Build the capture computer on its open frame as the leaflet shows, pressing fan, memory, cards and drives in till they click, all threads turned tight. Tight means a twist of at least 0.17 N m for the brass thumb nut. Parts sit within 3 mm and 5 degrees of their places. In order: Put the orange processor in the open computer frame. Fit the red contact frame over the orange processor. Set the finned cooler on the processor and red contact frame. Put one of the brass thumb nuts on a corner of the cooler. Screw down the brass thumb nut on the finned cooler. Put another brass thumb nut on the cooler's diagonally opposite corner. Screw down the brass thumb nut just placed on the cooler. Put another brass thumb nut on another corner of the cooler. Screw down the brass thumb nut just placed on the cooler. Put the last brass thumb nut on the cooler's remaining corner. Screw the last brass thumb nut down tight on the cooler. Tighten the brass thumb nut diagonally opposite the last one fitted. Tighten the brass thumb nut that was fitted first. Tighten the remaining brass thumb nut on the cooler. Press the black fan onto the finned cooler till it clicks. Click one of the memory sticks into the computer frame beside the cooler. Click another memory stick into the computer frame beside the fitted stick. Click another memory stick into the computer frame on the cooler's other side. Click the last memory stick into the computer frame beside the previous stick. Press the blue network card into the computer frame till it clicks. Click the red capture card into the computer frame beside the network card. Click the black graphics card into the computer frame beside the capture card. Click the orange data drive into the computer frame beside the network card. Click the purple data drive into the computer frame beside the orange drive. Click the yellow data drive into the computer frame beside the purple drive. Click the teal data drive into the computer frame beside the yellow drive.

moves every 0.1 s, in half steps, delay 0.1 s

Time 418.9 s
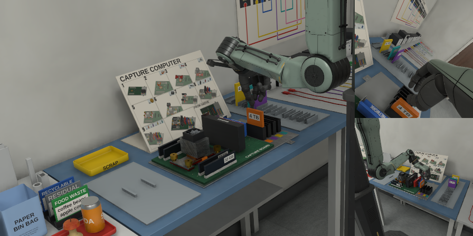C521 R551635637507599510565488575016t519538648i531573650m508574650r487548580e585586539

R514498558503462500500
R512500557503462500500
R512500557503462500500
R514500558503462500500
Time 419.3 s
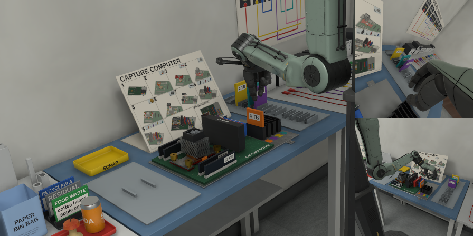C521 R554634650504599512541487590017t519538648i531573650m508574650r487548580e584586538

R514498558503462500500
R514498558503462500500
R514498558503462503500
R516500558502462501500
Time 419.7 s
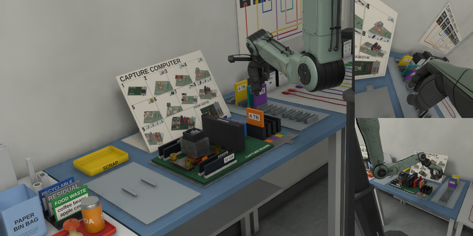C521 R557634663501599514513486598017t519538648i531573650m508574650r487548580e582587542

R516500558503462500500
R514498558503462500500
R514498558503462500500
R515498560502462501500
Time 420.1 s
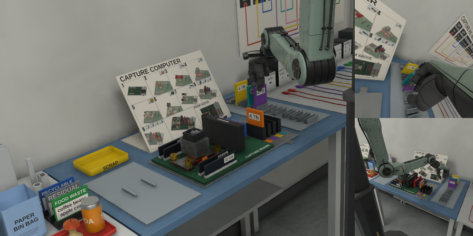C521 R560634675497599514484485598017t519538648i531573650m508574650r487548580e580586553

R515498557502464501500
R515496557503464500500
R515496557501464498500
R513494553501466498500
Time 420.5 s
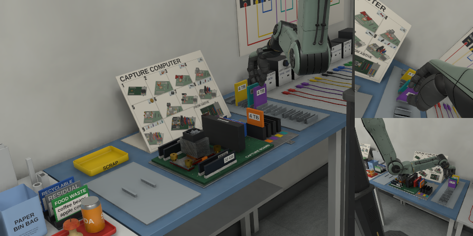C521 R563634688492599514457484589017t519538648i531573650m508574650r487548580e582583570

R510498545500470500500
R507508529500480500500
R506516515502490501500
R502514504
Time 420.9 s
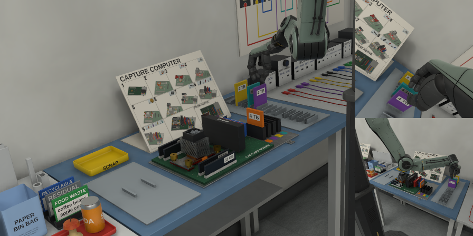C521 R565634698490599512439484577017t519538648i531573650m508574650r487548580e586577585

R500504500
R500498500501500498500
hold
R500504500
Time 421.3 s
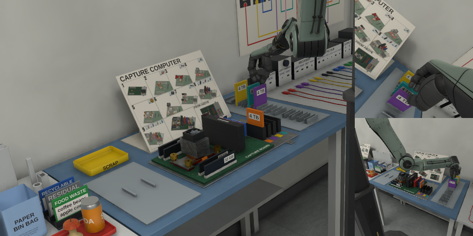C521 R566636699490599513437484576017t519538648i531573650m508574650r487548580e586576587

R500516500
R500528500502500501500
R500530500
R500526500
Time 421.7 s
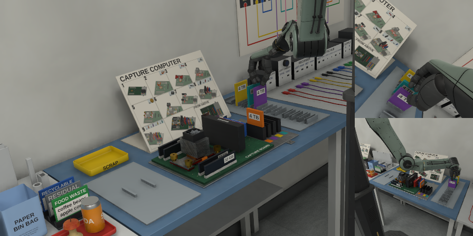C521 R566639699489599513437483576017t519538648i531573650m508574650r487548580e586576587

R500514500
hold
R500500500
Rt500501500i500499500m500498500
